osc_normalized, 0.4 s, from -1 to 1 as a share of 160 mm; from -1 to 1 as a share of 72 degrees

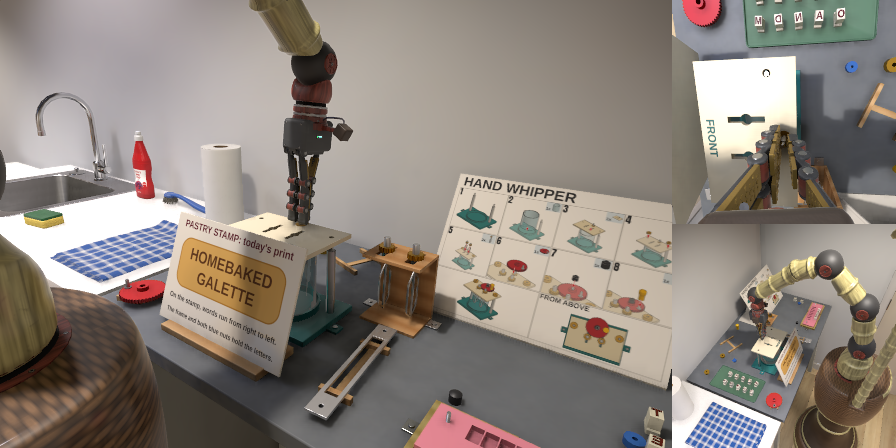R 568 -8 192, -9 3 -100, 100 0 -9, 8. Base. Camera -62 -515 448, 78 53 -33, 57 -82 3

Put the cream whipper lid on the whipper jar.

[0.003, -0.002, -0.022, 0.000, 0.000, 0.000, 0.91, 0.000, 0.000, 0.000]
